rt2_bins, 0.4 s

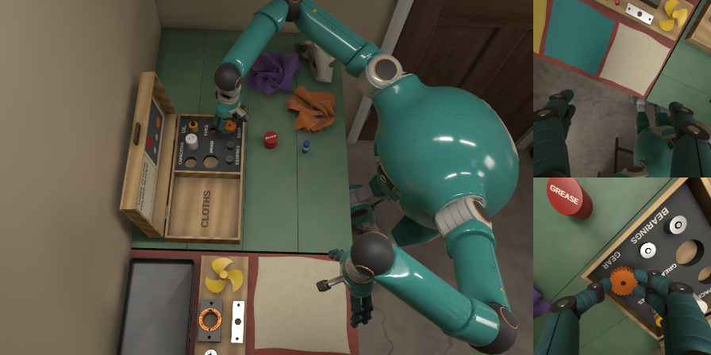R 519 -320 828, 0 -1 -100, 87 50 0, 25, tips 0 -21 145, 12 22 147, -12 20 146. L 445 297 1095, 0 0 -100, 0 -100 0, 126, tips 0 75 145, 12 -74 147, -12 -74 147. Base. Camera 722 465 2126, -17 -40 -90, -95 32 4

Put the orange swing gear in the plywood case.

0 128 128 124 128 128 128 233 128 128 128 128 128 128 128 128 128 128 128 128 128 128 128 0 128 128 128 128 128 128 128 128 128 128 128 128
